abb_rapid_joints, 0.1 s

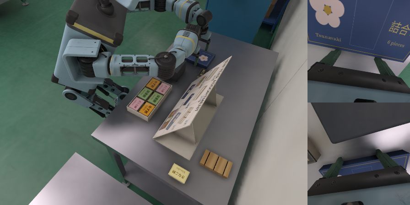R joints 118 4 -87 70 -94 91 8, 564 19 868, 1 1 -100, -84 55 0, 100. L joints 120 18 -91 60 89 -89 -81, 649 149 869, 1 2 -100, -84 55 0, 100. Torso joints 357. Base. Camera 361 -916 1677, 0 60 -80, 100 0 0
T_ROB_R: MoveAbsJ [117.7,4.4,-87.5,69.6,-93.7,90.6,8.4], vmax, fine, tool0;
T_ROB_R: g_MoveTo 100.2;
T_ROB_L: MoveAbsJ [120.1,18.2,-91.1,60.2,88.9,-89.1,-81.3], vmax, fine, tool0;
T_ROB_L: g_MoveTo 100.4;
Set_torso [356.5];
Set_base [0.0,0.0,0.0];

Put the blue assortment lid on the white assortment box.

T_ROB_R: MoveAbsJ [118.0,4.1,-87.2,69.1,-93.6,90.6,8.2], vmax, fine, tool0;
T_ROB_L: MoveAbsJ [120.4,18.1,-90.8,60.6,89.2,-89.5,-81.3], vmax, fine, tool0;
T_ROB_L: g_MoveTo 100.2;
Set_base [0.1,0.1,0.0];
